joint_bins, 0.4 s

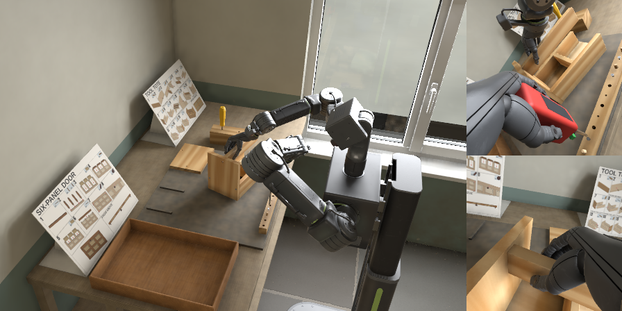R joints 120 72 -124 117 67 -41 84, 537 -258 997, 15 48 -87, 96 -29 0, 17, tips 13 25 105, 17 56 105, 3 54 106, -10 54 102, -23 60 92. L joints 129 2 -100 121 79 -63 98, 335 -137 1048, 3 -1 -100, -87 50 -3, 35, tips 13 -14 104, 19 -63 105, 3 -62 105, -10 -62 102, -23 -59 92. Torso joints 681. Base. Camera 100 1255 2134, 22 -78 -58, -96 -28 2

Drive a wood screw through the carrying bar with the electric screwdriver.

128 128 128 128 128 128 128 2 128 131 127 128 125 128 128 127 128 128 126 128 128 122 128 128 128 128 128 128 128 128 64 128 128 128 128 128 128 128 128 128 128 128 128 128 128 128 128 128 128 128
